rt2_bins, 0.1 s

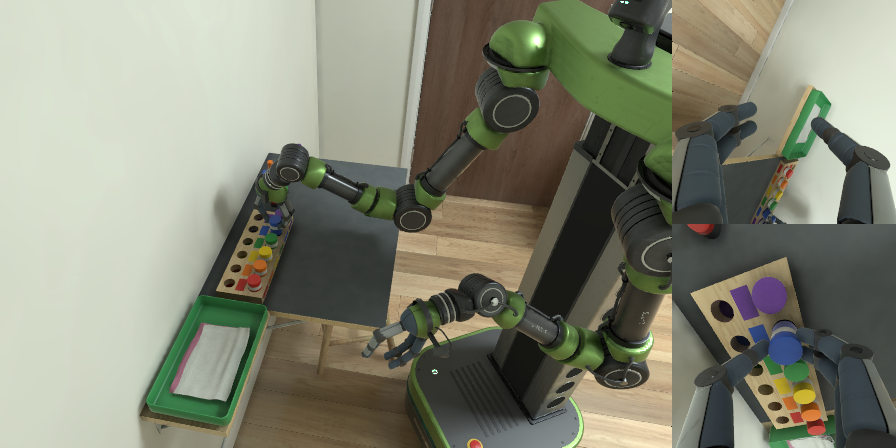R 591 -441 75, 0 0 -100, -74 67 0, 27, tips 0 -22 145, 12 21 146, -12 21 147. L 499 110 162, 71 0 -71, 71 0 71, 60, tips 0 39 145, 12 -38 146, -12 -38 147. Base. Camera 764 595 1045, -24 -68 -69, -95 33 0

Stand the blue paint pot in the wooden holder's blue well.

0 128 128 127 128 128 128 232 128 128 128 128 128 128 128 128 128 128 128 128 128 128 128 134 128 128 128 128 128 128 128 128 128 128 128 128
